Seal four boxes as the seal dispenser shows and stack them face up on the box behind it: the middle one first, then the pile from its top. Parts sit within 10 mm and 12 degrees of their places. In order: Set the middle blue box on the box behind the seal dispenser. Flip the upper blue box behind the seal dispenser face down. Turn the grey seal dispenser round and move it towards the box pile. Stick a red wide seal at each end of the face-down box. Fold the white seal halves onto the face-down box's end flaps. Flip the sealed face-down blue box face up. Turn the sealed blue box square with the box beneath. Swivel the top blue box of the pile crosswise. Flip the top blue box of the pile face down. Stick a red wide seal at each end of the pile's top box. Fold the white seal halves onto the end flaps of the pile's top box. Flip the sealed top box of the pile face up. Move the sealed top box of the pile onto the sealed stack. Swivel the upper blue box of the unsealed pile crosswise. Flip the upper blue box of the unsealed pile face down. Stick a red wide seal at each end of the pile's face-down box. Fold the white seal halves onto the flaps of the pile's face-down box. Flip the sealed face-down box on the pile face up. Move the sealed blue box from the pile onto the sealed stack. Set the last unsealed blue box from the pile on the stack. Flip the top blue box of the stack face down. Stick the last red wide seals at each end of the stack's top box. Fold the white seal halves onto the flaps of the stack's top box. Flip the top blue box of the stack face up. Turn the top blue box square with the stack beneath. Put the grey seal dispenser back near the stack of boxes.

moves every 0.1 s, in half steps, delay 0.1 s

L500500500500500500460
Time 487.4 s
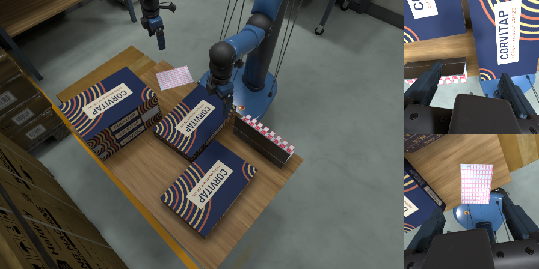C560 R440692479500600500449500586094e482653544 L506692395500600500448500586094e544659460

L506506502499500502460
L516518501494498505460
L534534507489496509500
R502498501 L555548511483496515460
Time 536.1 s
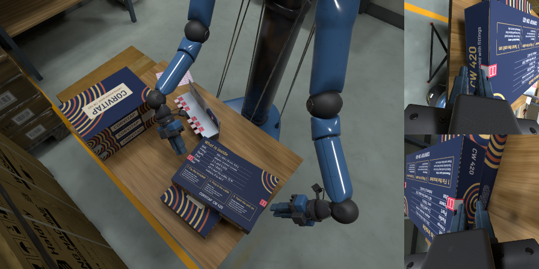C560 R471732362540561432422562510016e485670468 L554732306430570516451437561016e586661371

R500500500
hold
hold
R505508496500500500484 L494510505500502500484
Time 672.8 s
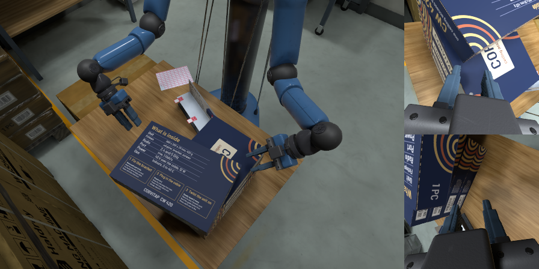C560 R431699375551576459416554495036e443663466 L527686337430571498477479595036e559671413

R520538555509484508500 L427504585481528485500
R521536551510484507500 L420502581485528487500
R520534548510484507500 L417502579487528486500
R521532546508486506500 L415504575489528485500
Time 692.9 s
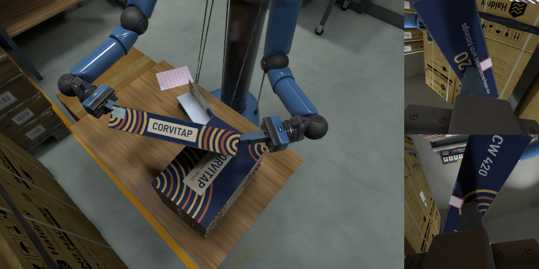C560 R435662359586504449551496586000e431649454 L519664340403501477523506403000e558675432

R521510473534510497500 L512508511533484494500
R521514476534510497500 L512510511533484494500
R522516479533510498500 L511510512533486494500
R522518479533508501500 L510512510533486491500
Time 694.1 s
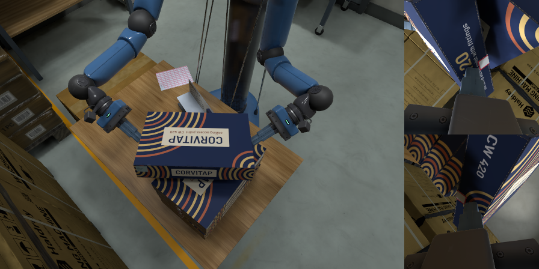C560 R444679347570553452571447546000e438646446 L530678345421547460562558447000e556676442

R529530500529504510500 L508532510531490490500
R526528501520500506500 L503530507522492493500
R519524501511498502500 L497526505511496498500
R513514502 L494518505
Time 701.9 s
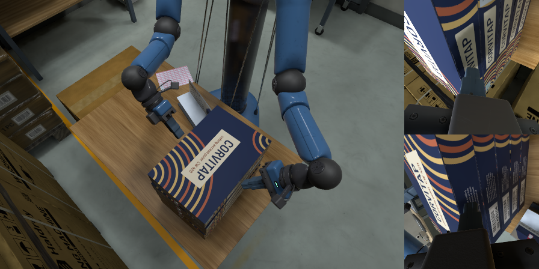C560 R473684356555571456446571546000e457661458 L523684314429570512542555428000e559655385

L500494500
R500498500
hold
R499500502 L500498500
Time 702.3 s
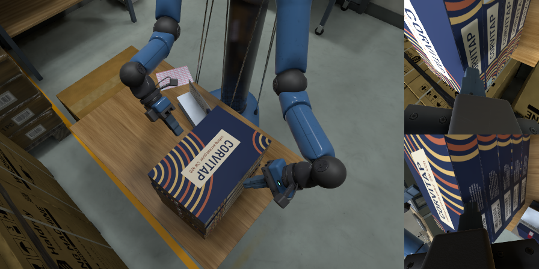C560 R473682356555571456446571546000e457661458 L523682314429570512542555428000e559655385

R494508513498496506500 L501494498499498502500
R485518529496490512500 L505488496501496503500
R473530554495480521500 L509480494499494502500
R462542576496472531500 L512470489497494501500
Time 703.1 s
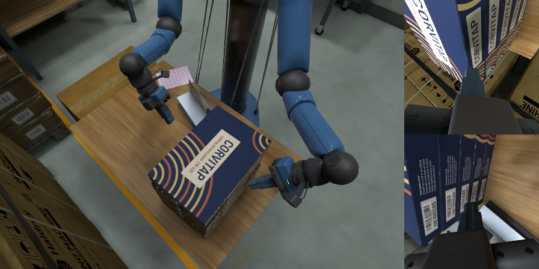C560 R460695380541585468415548521000e458670474 L527674310427568506545555430000e562653384

R451542602503460534500 L512480489
R450540604505460532500 L514482490497496501500
R450538604505458532500 L516486491497496501500
R452534605507458532500 L517488492496498502500
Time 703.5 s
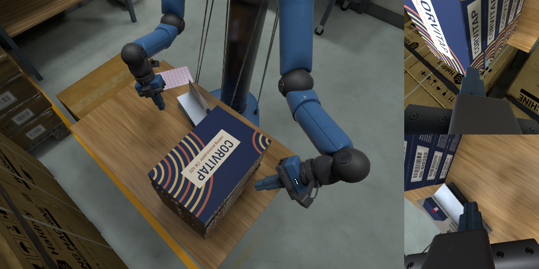C560 R449704402526594479403525493000e461674488 L530670308426568502547553430000e563652383

R455530608511458530500 L517490492
R458530607512458528500 L519494494497498501500
R459526603512460525500 L518496495
R463522596511462522500 L515498496497498501500
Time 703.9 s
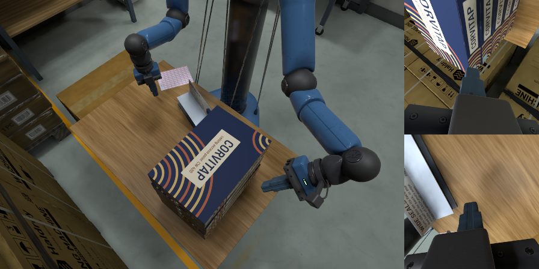C560 R440711426510599492407506463000e466676502 L534668306426567499548552429000e565651382

R473516571510472517500 L512498496
R482508544508482510500 L508498498
R491504520504490505500
L501502498
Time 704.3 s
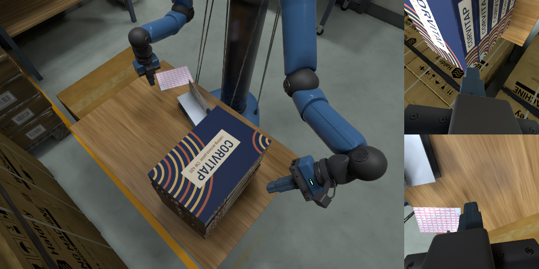C560 R434714439501600498415500447000e469676509 L536668305426567498548552429000e566651382

R499500502502500501500
hold
hold
B499504499
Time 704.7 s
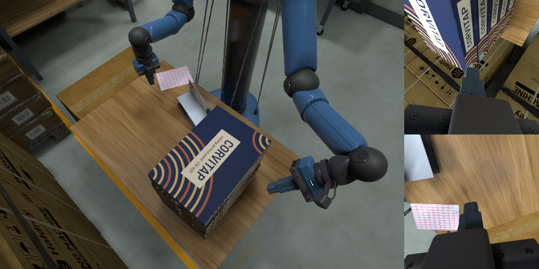C560 R434714439500600499416500446000e469676509 L536668305426567498548552429000e566651382

B497510499
B494518499
B491525499
B489532498
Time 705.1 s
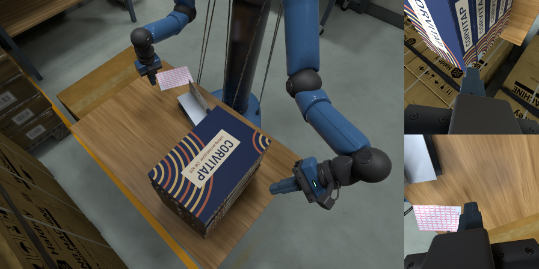C560 R440714438500600499415500447000e476676507 L542668303426567498548551429000e573651379

B488537497
B487540497
B486542497
R500500500 B485544497
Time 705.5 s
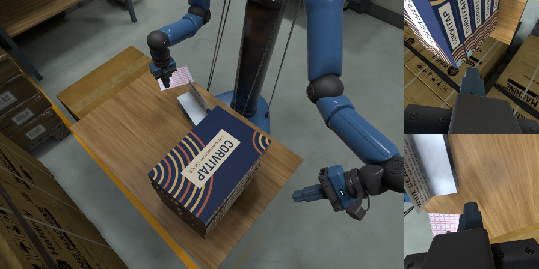C560 R456714433500600499415500447000e493676502 L557668298426567499547552429000e590651373

B485545497
B486544497
B486542497
B487538497
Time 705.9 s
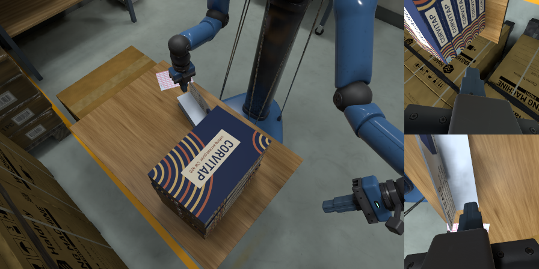C560 R475714428500600499415499448000e513676496 L575668291425567500547552428000e608651367

B489533498
B491528498
B492522498
B495515499
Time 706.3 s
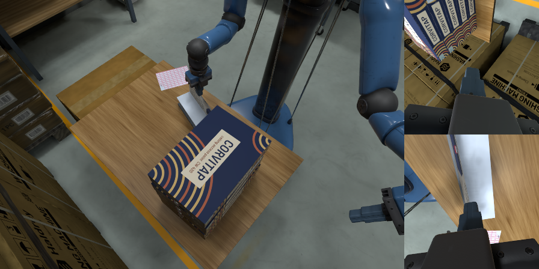C560 R490714423500600499414499449000e526676492 L588668286425567500546552428000e620651362

B497508500
hold
hold
hold
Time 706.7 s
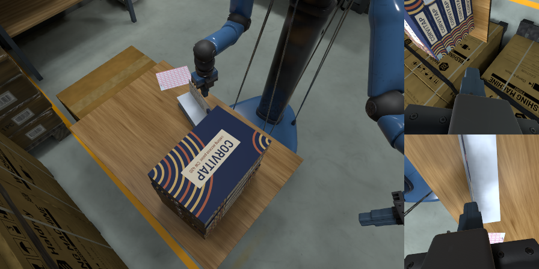C560 R492714423500600499414499449000e528676491 L590668286425567500546552428000e622651361

hold
hold
hold
R502500501500500500540 L515490496499498502536
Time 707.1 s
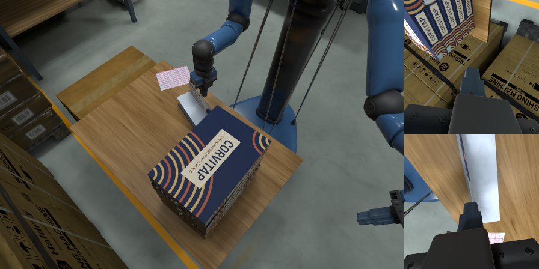C560 R492714423500600499414500449000e528676491 L590668286426567500546552428000e622651361

R501504503 L528476490496494502500
R499508504 L550462481492492504500
R499512504502500501500 L563454475491490506500
R501512503 L558460479494490505500
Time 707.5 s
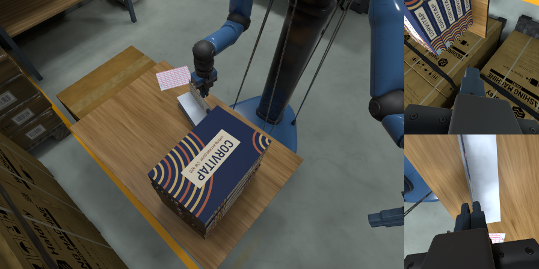C560 R492715423500600499414500449020e529676492 L598662282424565494548550428009e628648360

R502510501 L539474486496494502500
R500506500 L518486491497498501500
L504496498
hold
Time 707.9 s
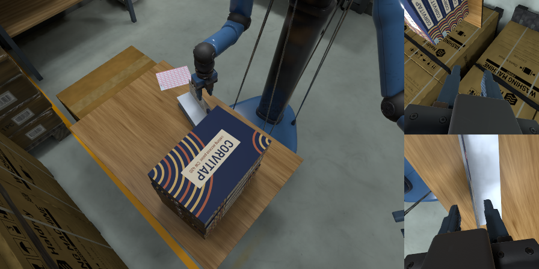C560 R492717423499600500414500449040e529676492 L606657280423563490550549428036e631646359

hold
R499508502 L497498501
R496518502501502498500 L496498502
R497532501
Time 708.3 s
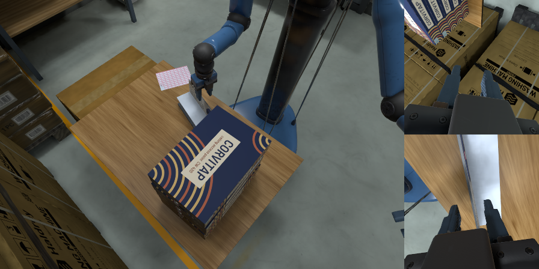C560 R492719424500600500414500449040e529676492 L605657280423563490550549428036e630647359

R498542499
R502546501
R502544501
R500534500
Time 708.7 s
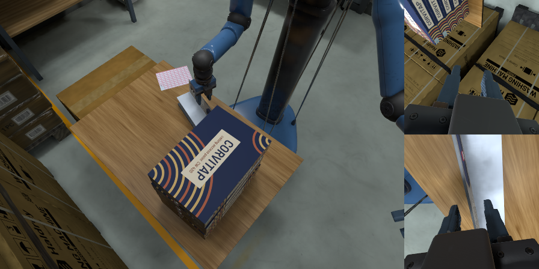C560 R491728424500600501414501449040e529676493 L605657280423563490550549428036e630647359

R500522500
R500510500
hold
hold
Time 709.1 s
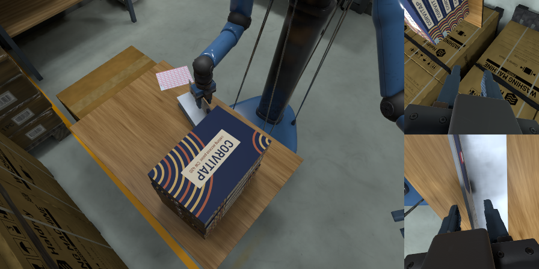C560 R491732423500600501414500449040e530676493 L605657280423563490550549428036e630647359

R501500503500500500460
hold
R500500500
hold
hold
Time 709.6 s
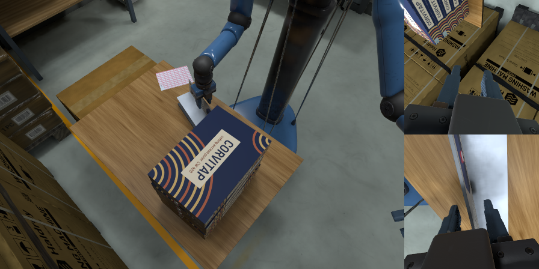C560 R491732424500600501414500449035e530676494 L605657280423563490550549428036e630647359

hold
hold
hold
R500498500497500501500
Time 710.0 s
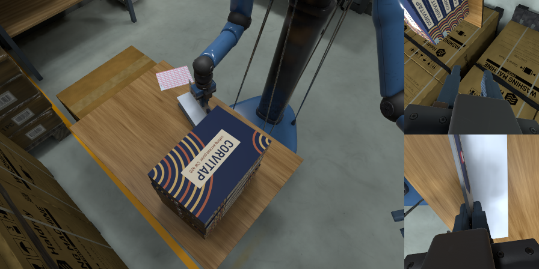C560 R492732424500600501414500449009e530676494 L605657280423563490550549428036e630647359

R500494500495500504500 L498498499502500501500
R502488501494502508500
R511480502492510512500
R521470505491524513500 L502498504
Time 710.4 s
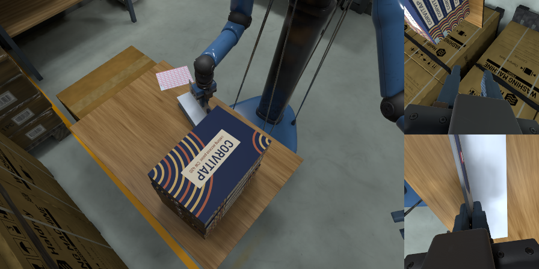C560 R492732424497600498413496450009e531676497 L604657279423563490550550429036e630646358

R537468506495538511500
R549472502497548508500
R559478502498550503500
R560470498498552503500
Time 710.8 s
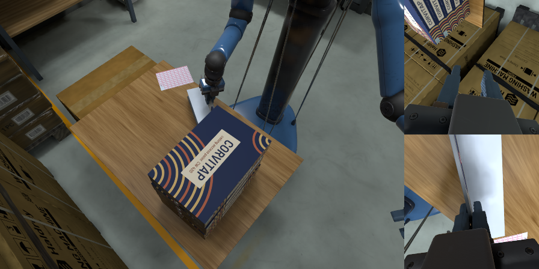C560 R501729425491600499402491480009e531675502 L605657280423563490550550429036e630647359

R558472494498552503500
R558480489498552503500
R559486485499552502500
R558486479501552503500
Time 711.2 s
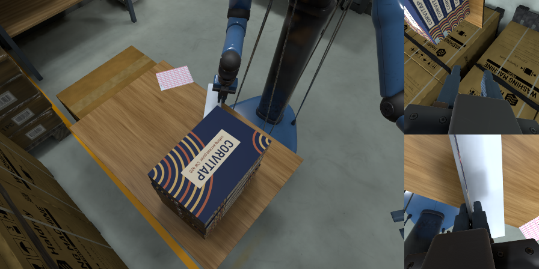C560 R514727424491600502403491522009e528676501 L604657280423563490550550429036e630647359

R554484471501552503500
R552486467499552504500
R548486465501552503500
R543486462501552503500
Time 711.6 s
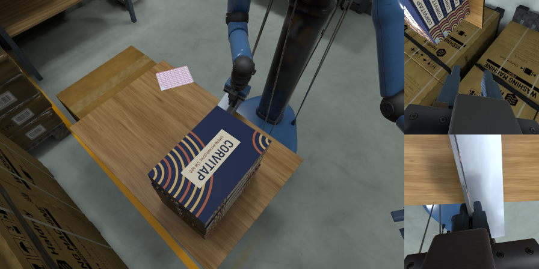C560 R526726418493600505421491560009e527676493 L605657280423563490550550429036e630647359

R539486457501552503500
R535486453501552503500
R530486453502552501500
R526486452502552501500
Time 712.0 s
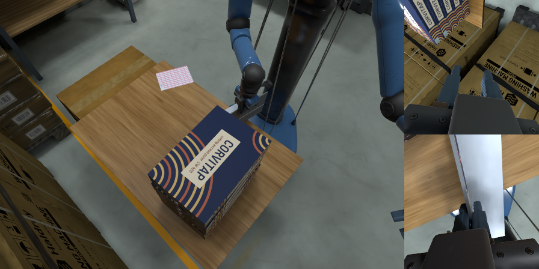C560 R534726408496600508452491587009e528676482 L605657280423563490550550429036e630647359

R526486452502552501500
R526488455504552501500
R525488457504552501500
R526490459503554499500
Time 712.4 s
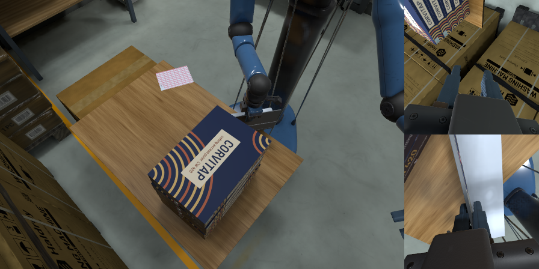C560 R540726398500600509492491599009e530674470 L605657280423563490550550429036e630647359

R524490461502554501500
R524492461503552499500
R524492461503552499500
R525494464503552499500
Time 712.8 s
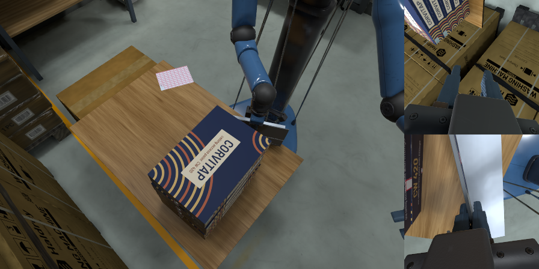C560 R545727388503600508534491594009e531672462 L605657280423563490550550429036e630647359

R523496467503548499500
R520498470502542497500
R514502480502528497500
R507506493502512497500
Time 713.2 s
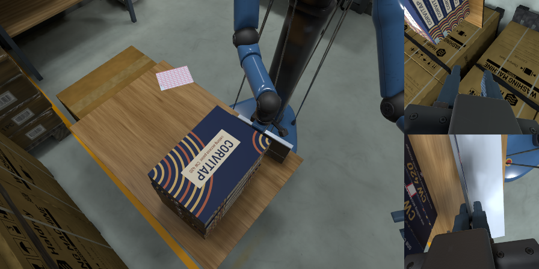C560 R550730381506600506565491576009e533670456 L605657280423563490550550429036e630647359

R502502501
R500494500
R499492502501500498500
hold
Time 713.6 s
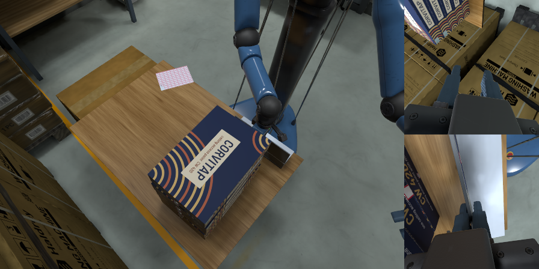C560 R550732380506600506567491573009e533670455 L605657280423563490550550429036e630647359

hold
R501490503502500497500
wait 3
L501496506
hold
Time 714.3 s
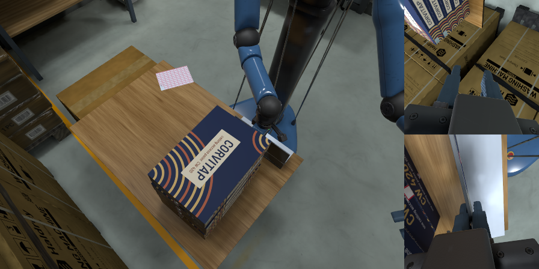C560 R550732380506600506567492573009e533670456 L605657280423563490550550429036e630647359

hold
hold
R499488502500500500500
hold
hold
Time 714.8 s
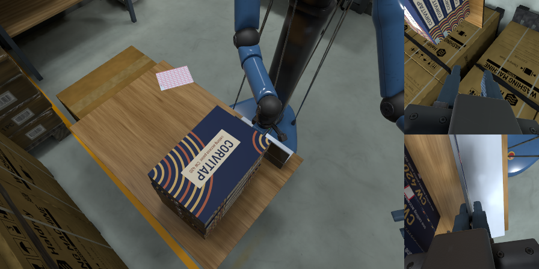C560 R550732380505600506567492573009e533670456 L605657280423563490550550429036e630647359

hold
R502498501501500498540 L501498503499500502524
R502498501501500498540
R502498501501500498540
R502498501501500498540
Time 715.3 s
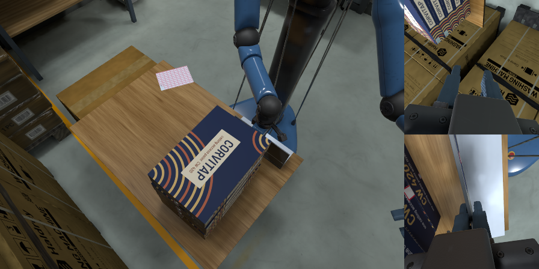C560 R550732380506600506567492573031e533669456 L605657281422562490549550429052e630647359

R501502503500500500536
hold
hold
hold
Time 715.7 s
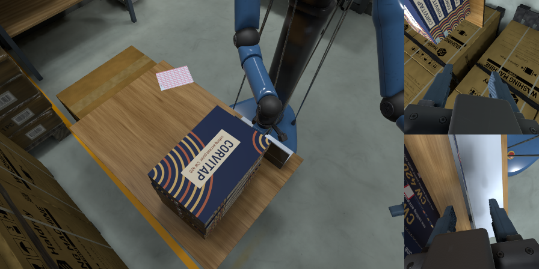C560 R550732380506600505567492573060e533670456 L605657280422562490549550429060e631647359

R499496502501500498500
R499486502504500498500
R499468502
R501444503 L498500499
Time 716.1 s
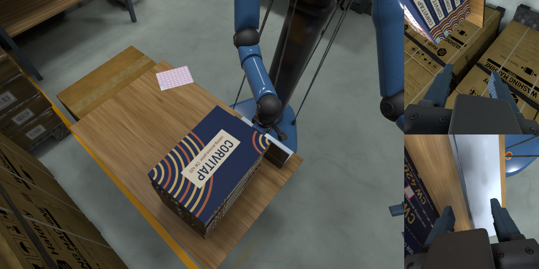C560 R550727381507600507567490573060e533670455 L605657280422562490549550429060e630647359

R505426506497500498500 L497498501
R514418512494502498500
R520424516492504497500 L499498502
R520444514492504497500
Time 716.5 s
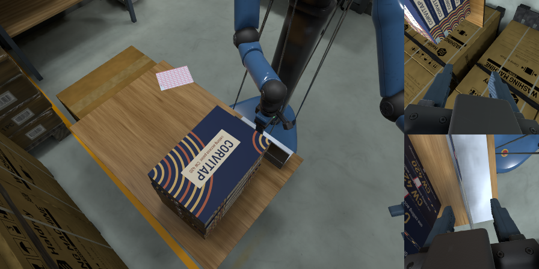C560 R553710383509600502569493572060e533671458 L604657280422562490549550429060e630647359

R515466510
R508486506498502499500
hold
hold
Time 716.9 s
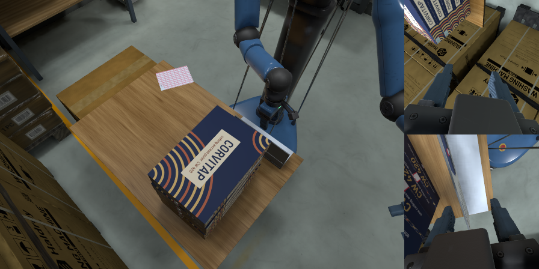C560 R555708384509600500569494572060e533671460 L604657280422562490549550429060e630647359

L500498500
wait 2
L501500498
L502500497
hold
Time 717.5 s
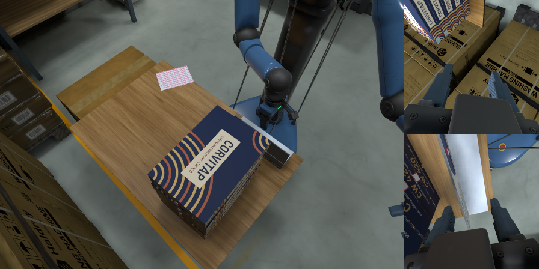C560 R555708384509600500569494572060e533671459 L605657280422562490549550429060e630647359

hold
hold
hold
hold
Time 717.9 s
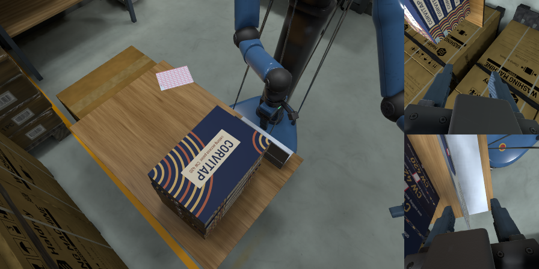C560 R555708384509600500569494572060e533671459 L605657280422562490549550429060e630646359

hold
hold
hold
hold
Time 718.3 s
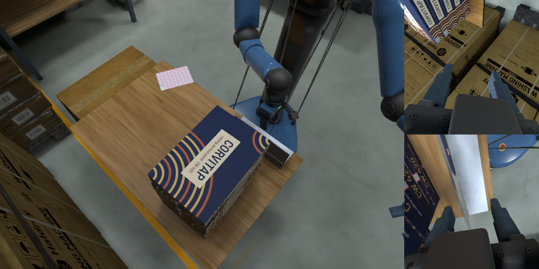C560 R555708384509600500569494572060e533671459 L605657280422562490549550429060e630646359

done
